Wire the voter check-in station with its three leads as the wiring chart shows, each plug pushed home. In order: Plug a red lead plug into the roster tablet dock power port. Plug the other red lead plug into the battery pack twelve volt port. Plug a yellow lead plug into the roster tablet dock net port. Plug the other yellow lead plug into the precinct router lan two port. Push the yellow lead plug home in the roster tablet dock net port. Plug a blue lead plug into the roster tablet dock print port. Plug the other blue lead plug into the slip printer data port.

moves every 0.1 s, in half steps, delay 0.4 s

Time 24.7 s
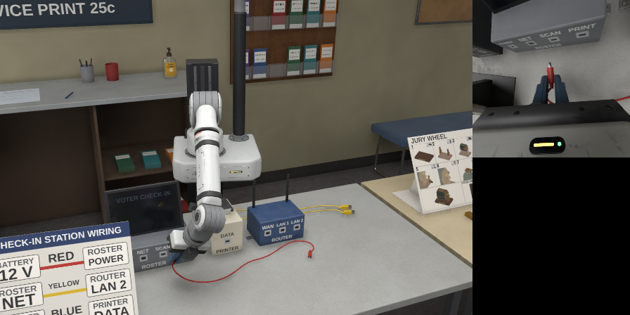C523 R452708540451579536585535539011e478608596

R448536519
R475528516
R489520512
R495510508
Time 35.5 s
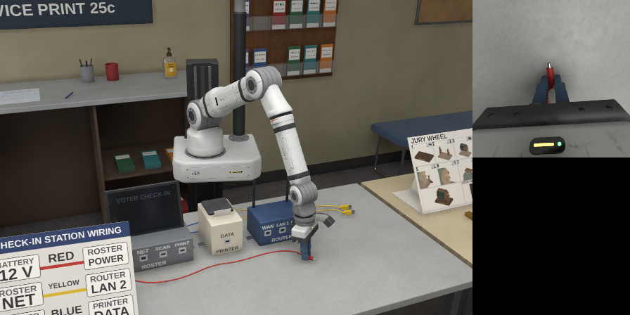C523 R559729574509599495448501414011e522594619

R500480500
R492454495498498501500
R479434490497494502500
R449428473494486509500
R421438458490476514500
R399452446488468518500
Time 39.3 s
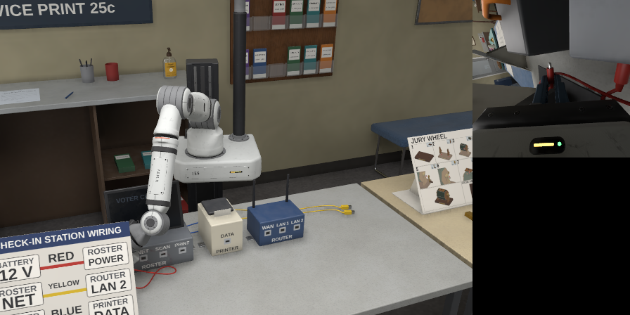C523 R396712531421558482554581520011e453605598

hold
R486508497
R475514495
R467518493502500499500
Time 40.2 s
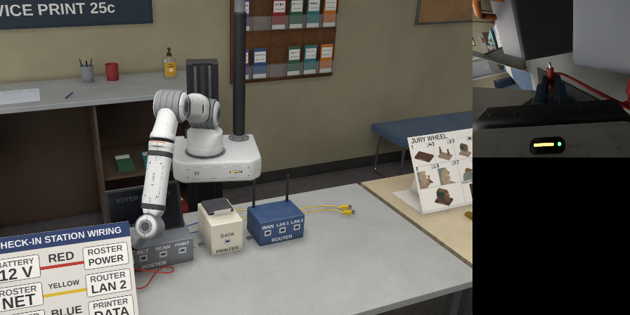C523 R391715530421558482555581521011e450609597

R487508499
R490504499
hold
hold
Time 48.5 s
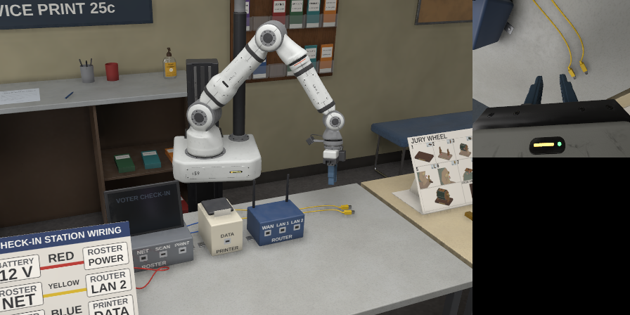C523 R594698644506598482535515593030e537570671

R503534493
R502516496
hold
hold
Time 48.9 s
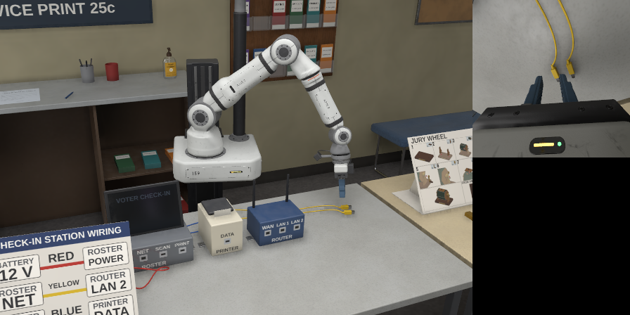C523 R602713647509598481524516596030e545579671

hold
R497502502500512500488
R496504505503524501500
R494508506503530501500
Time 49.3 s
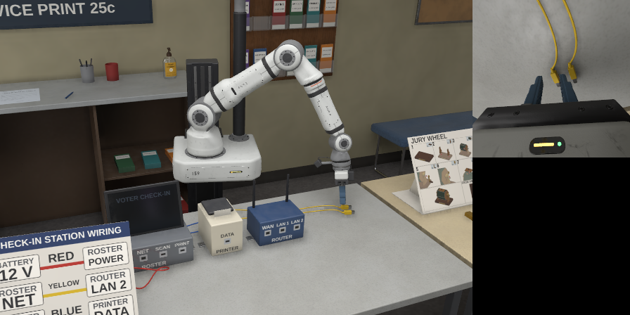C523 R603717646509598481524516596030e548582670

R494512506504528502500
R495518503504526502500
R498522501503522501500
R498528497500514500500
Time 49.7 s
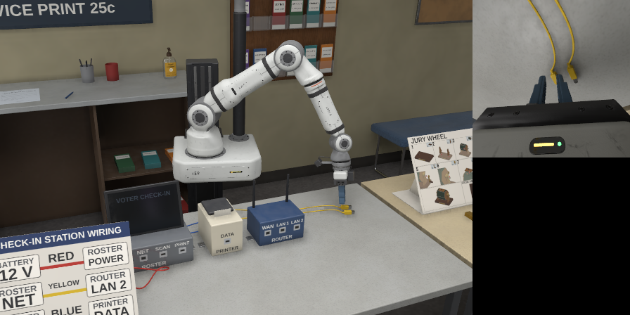C523 R602718647506598481536515592018e549583670

R498532497500508500500
R500530496
R500526496
R500520496
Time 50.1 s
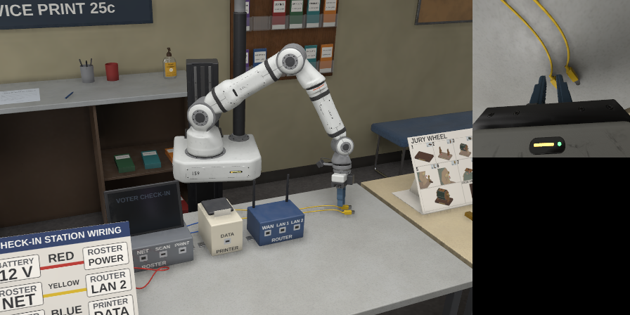C523 R601723647502598482549515586018e551587670

R501514497
hold
R500504500
hold
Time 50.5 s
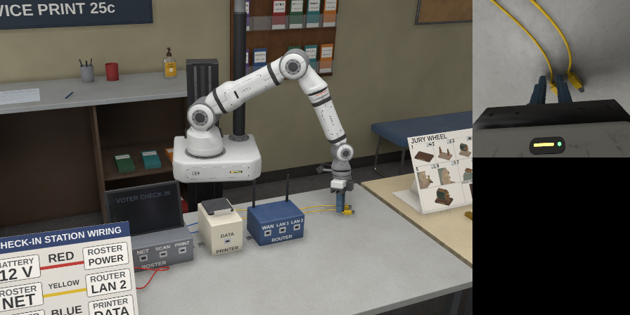C523 R601728646502598482551514585018e553590669

hold
R502500499
R502498499
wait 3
R500498500500500500482
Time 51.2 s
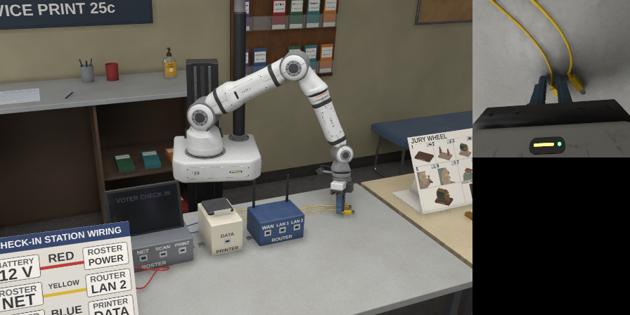C523 R601729646502598482551514585018e554591668

hold
hold
hold
hold
hold
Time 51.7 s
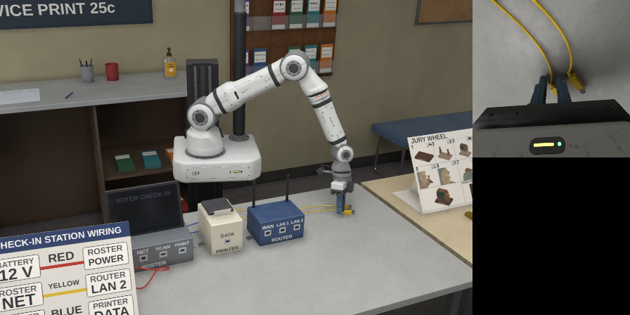C523 R601728646502598482551514585008e554591668

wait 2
R499490503
R499478503
R498454489498496501500
R497436469497492502500
R492434432492482503500
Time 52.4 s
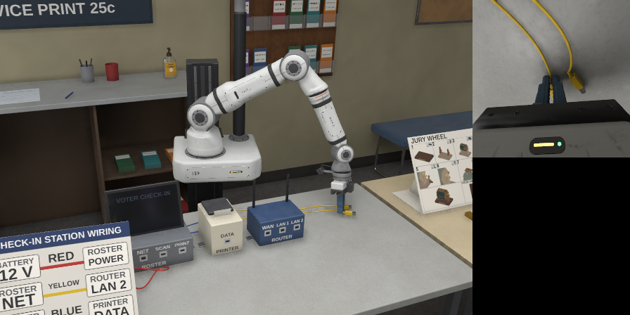C523 R601728646502598482551514585005e553591668

R487446402488474503500
R480464380487468506500
R475476373484464508500
R470486372483460511500
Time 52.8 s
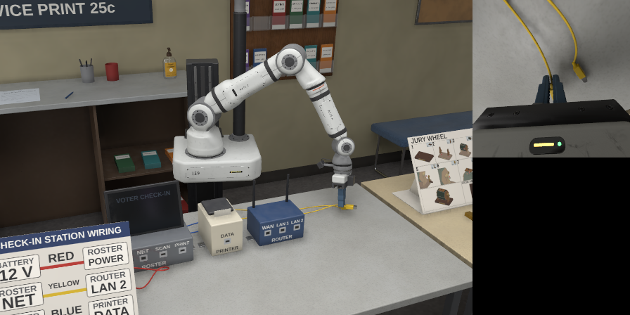C523 R601719642502598481547516587005e550586668

R465490375483460514500
R456494376485458517500
R451494379484456520500
R443496382484454522500
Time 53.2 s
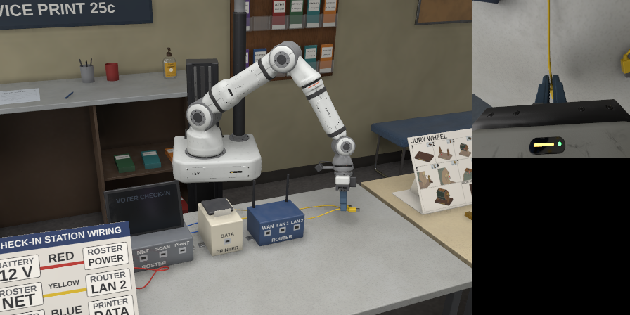C523 R597712619504596473525526593005e544582659

R436498386484454527500
R428498392487456532500
R420498397489456535500
R411496403490456540500
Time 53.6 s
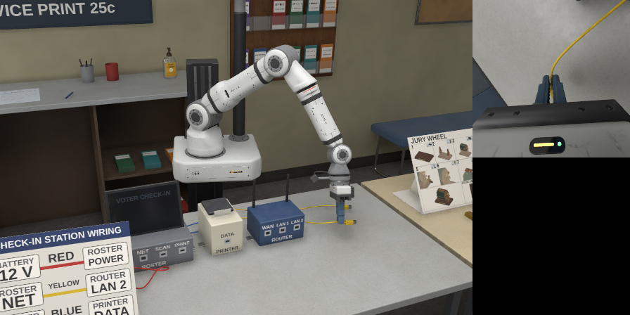C523 R587711591502593463489537592005e538583645

R403498408492456543500
R398496416494458547500
R393496422498460549500
R386494430500462552500
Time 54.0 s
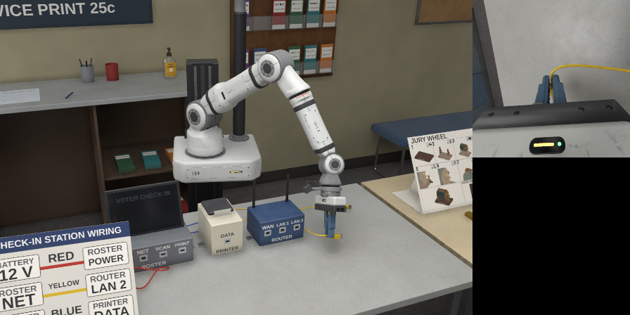C523 R571710570494589455452537580005e532585635

R382494438504466554500
R379494445508468557500
R376494451509472558500
R373492458512476559500
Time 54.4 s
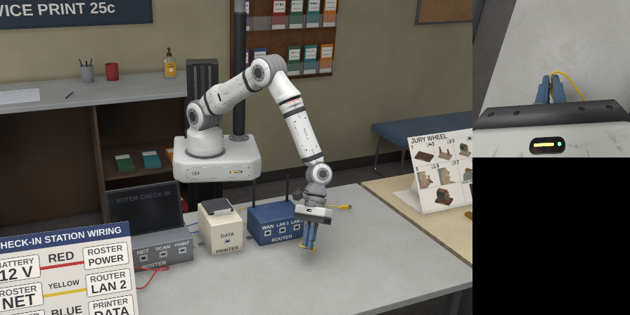C523 R550710554479584450423517561005e525587626

R370488465515480560500
R369486470519484559500
R366486477521486558500
R366482484521492558500
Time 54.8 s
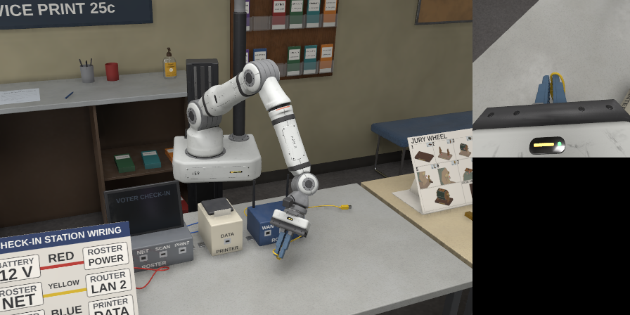C523 R529709545460576449412485545005e520589621

R368478490521496558500
R369472499521500555500
R369468503522504552500
R368464513521510551500
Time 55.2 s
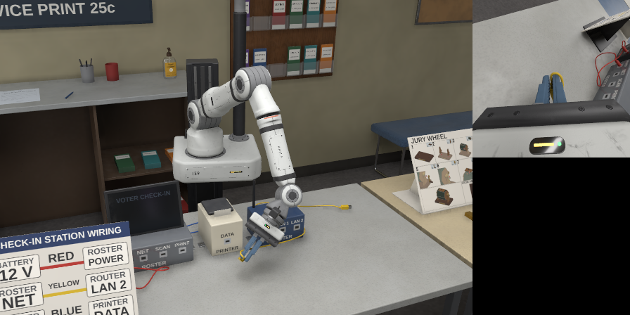C523 R499706538435560453424442529005e512594612

R370462517520514549500
R375462521519516545500
R382468524516518540500
R404482521511514528500
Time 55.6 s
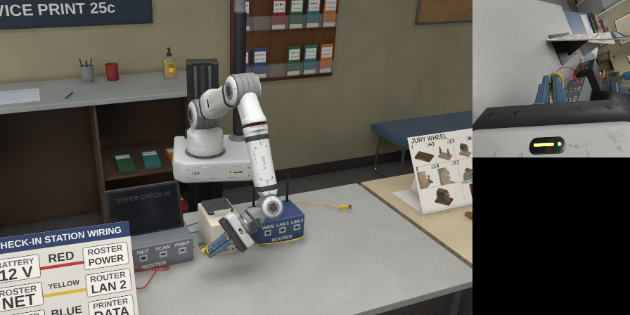C523 R476700538418542460448417520005e506597608

R430496514506508517500
R457506507503504508500
R475510502
hold
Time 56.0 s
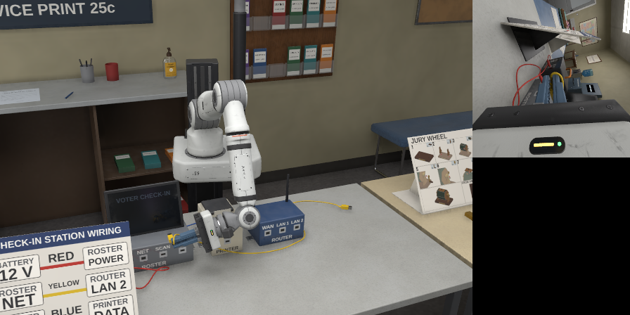C523 R450693542405518474478403513005e494602601

hold
hold
R500500500
hold
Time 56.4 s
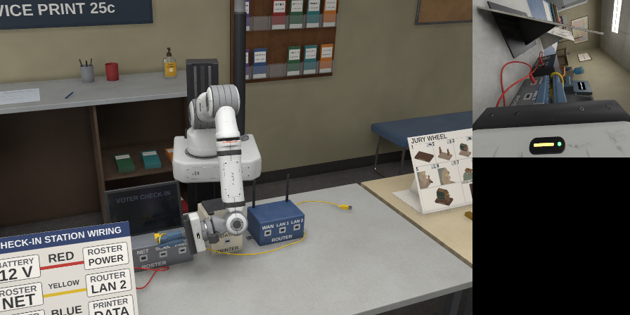C523 R443695543404515476482402512005e490604599

R496508500
R489522498
R483536496
R481538496
R483536496501498497500
R484534498
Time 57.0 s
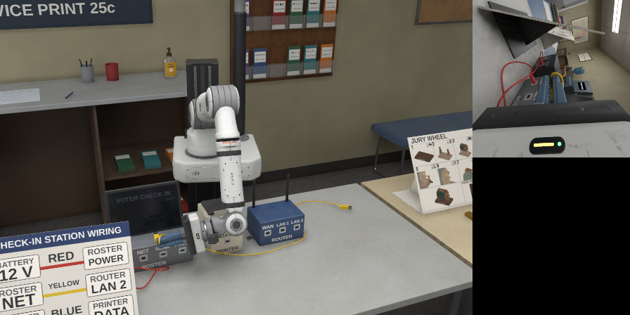C523 R443696543404515476482402512005e490605598

R484532498
R484532498
R486528497
R487526499
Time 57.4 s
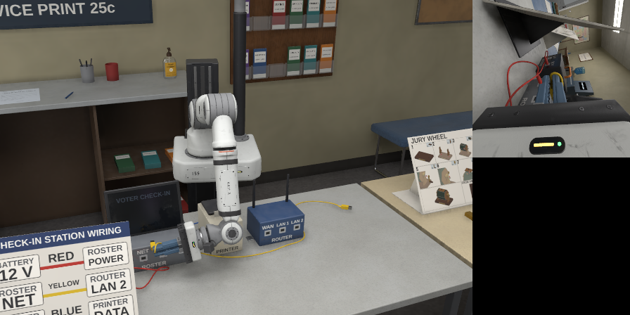C523 R440703542404516476481402512005e488610596

R487524499
R488524500
R490520499
R492516498
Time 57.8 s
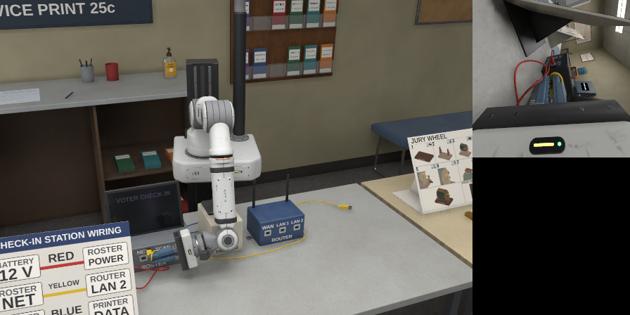C523 R437710541404516476480403512005e486616594

R493516500502500499500
R493514500
R494510502
R494506502
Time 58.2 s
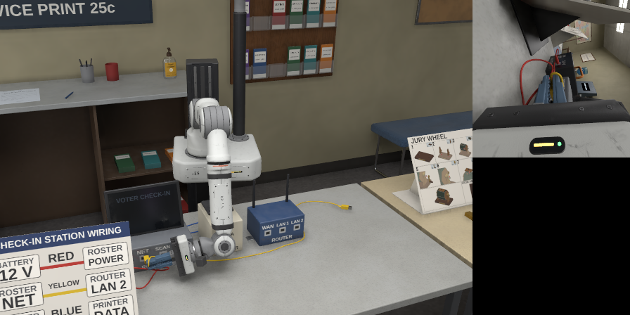C523 R435714541404516476480403512005e485619593

R497504502
hold
hold
hold
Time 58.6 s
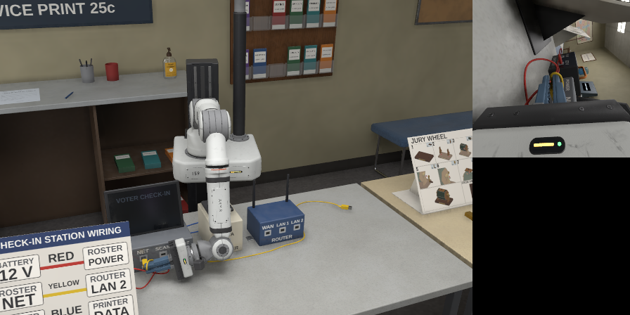C523 R433717541404517476480403511005e484622592

hold
R499500503
R499500506
R498500508
R498498511
R496498512
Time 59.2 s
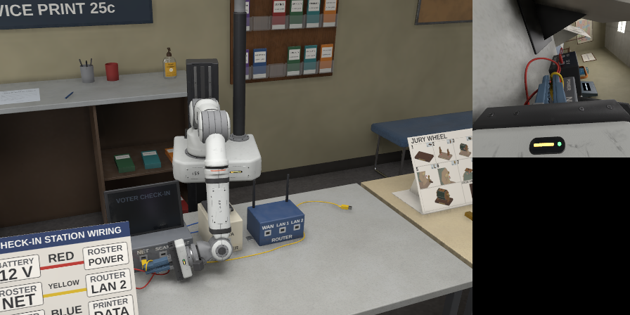C523 R433717541404517476480403511005e484622592

R494500513500500500500
R494500513
R494500513
R494500516
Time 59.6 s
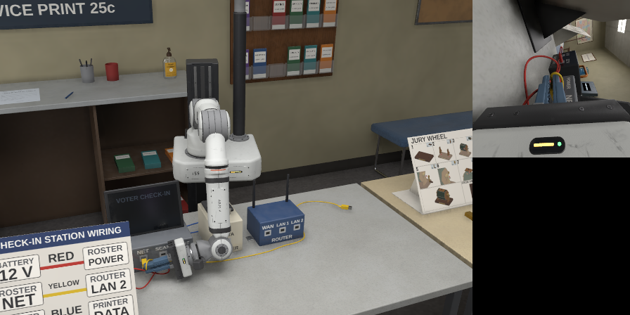C523 R433717543405517475480403511005e484621592

R493500519
R492500522
R490502525
R490502528
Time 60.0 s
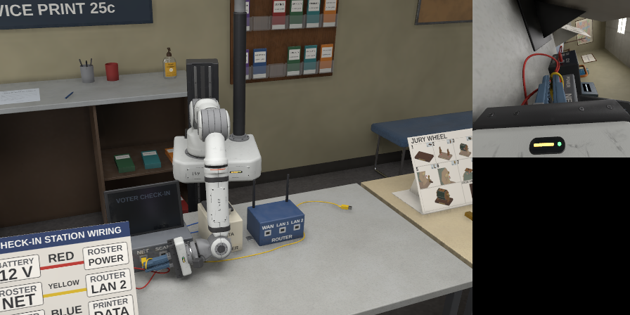C523 R432717544405517474480403511005e483620592

R487502528
hold
hold
R495500510
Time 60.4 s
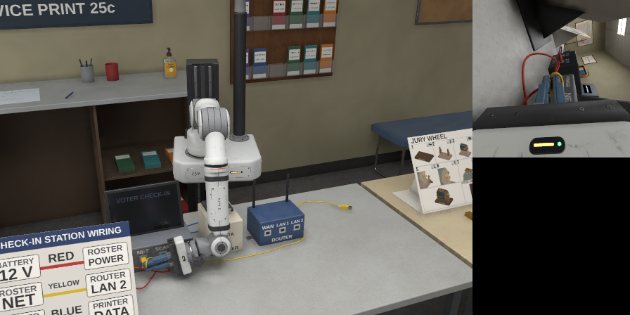C523 R432717545405517473480403511006e483619593

R499500503
R500500500
R501500497
hold
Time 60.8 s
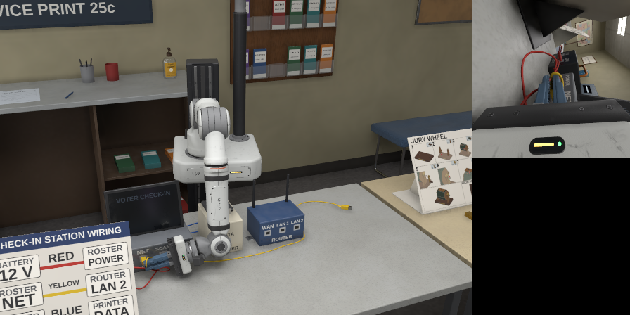C523 R432717545405517473480403511006e483619593

hold
R501500497500498500524
hold
hold
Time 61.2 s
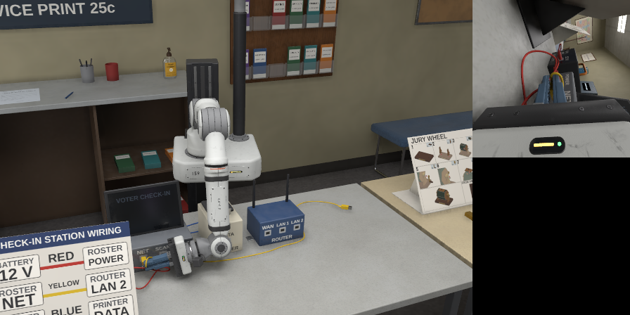C523 R432717545404517476480403511006e483620592

hold
R500498500
hold
R503498501
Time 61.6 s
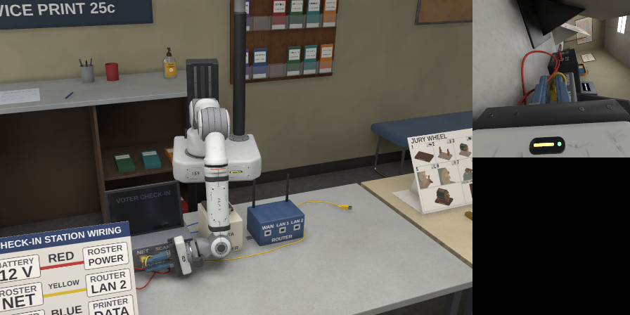C523 R432717545405517475480403510023e483620592

R510498501
R520494501
R540484500
R564474499
R593462497498500497500
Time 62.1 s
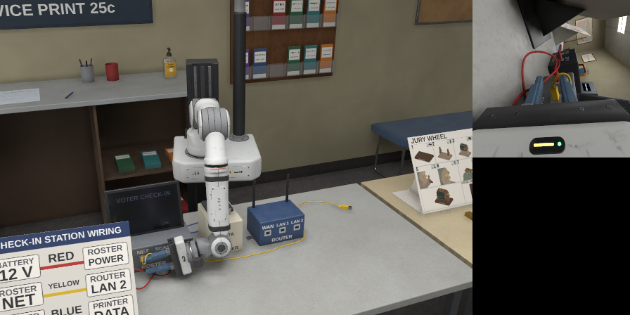C523 R433717545405517475480403510029e484620593

R615450495493500493500
R631446501490500488500
R625454520487502480500
R615464531484506472500
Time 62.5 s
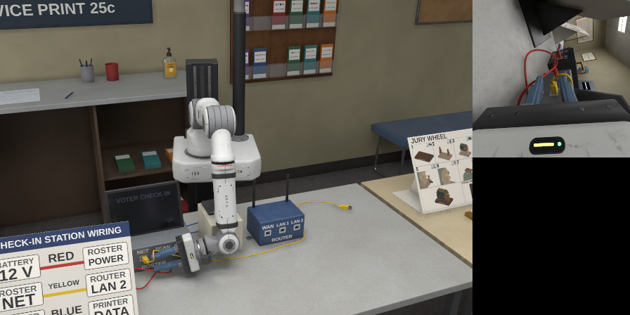C523 R440715546404518477479403510029e488619594

R613470539481508467500
R614474548476512463500
R613476553474514460500
R612478559474518455500
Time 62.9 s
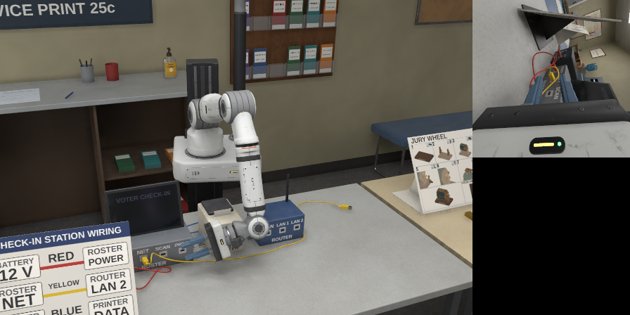C523 R464705548407527476469407518030e502609601

R610482564471520452500
R608484571470524450500
R605484575472528449500
R604484576473530451500
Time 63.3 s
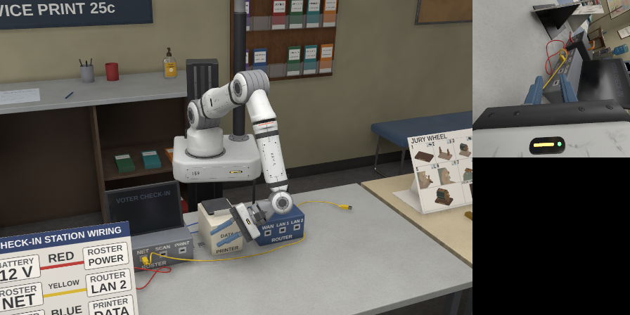C523 R487700558414546477449422535030e512595612

R605486578475534450500
R602488582476538451500
R602486584477540450500
R600486585480544451500
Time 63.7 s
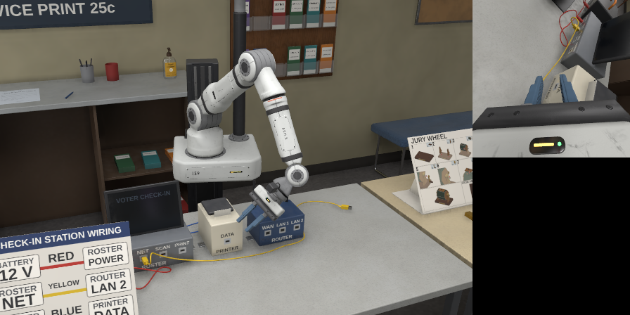C523 R510696573432570478434455561030e518579628

R600486588484546453500
R598488589490548454500
R596488590492550455500
R595490591493552457500
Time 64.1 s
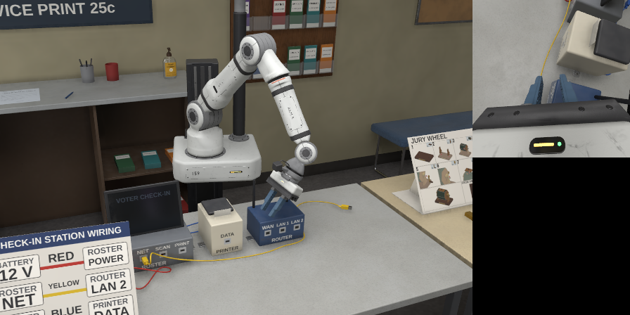C523 R531693590453586481444487582030e518569641

R594492594497554459500
R595494596501556461500
R594494594507556462500
R592498595511556465500
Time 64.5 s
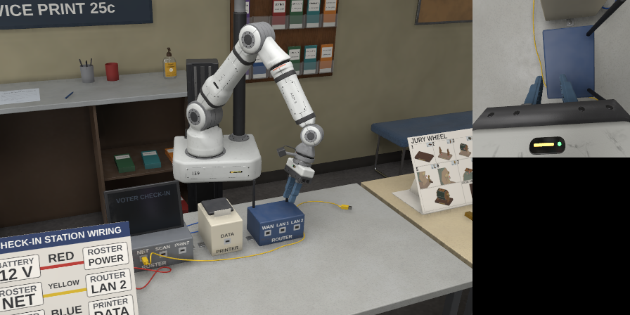C523 R547691606472595486469505595030e518564649

R592504595513554468500
R593512597515554471500
R592520595518552472500
R589536590518550476500
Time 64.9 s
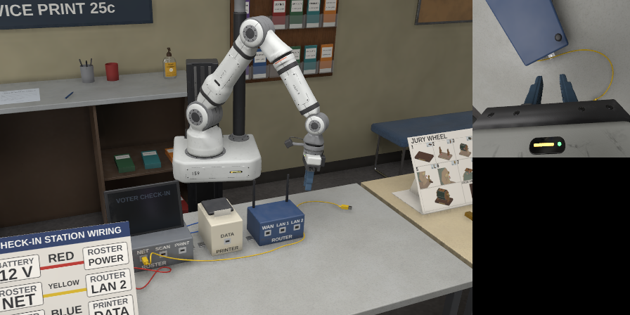C523 R568690627496600494513506599030e519560660

R584552582519544481500
R576572570517536486500
R563588554515528490500
R544590536510516494500
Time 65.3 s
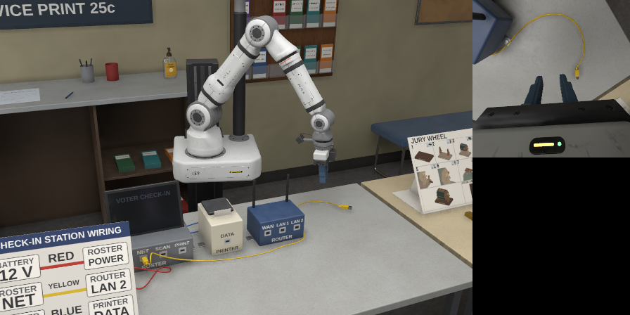C523 R584692643511599502543493590030e523561665

R528580518
R514556507501502497500
R507534503
R503514501
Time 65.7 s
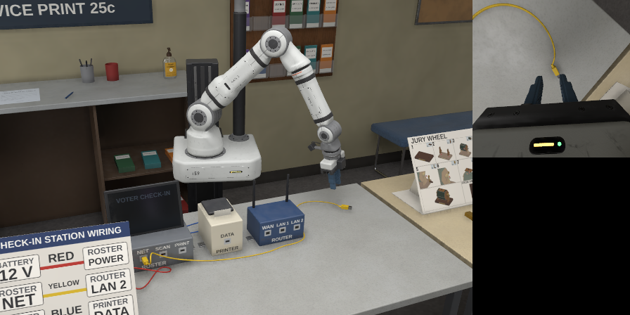C523 R598709657520598509562480576030e539573667

hold
hold
R498516501500506500489
R498530504500512500500
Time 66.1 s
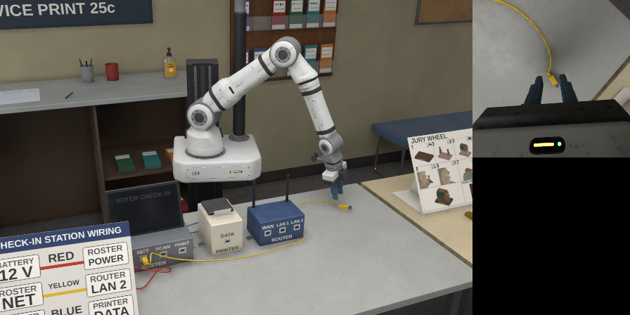C523 R600717658521597509563479575030e544579666

R500540504500514500500
R502536503500510500500
R504530502
R504526502
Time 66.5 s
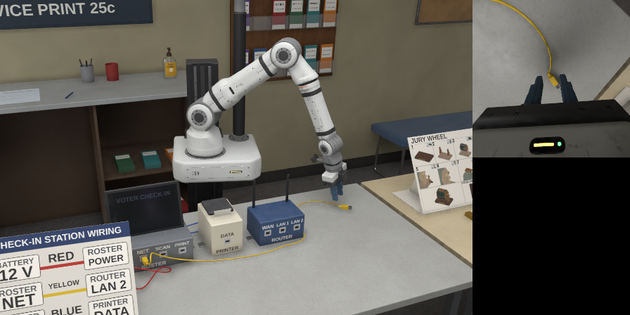C523 R600719658522597509564479574029e545580666

R504520502
R504514502
R503506501
hold
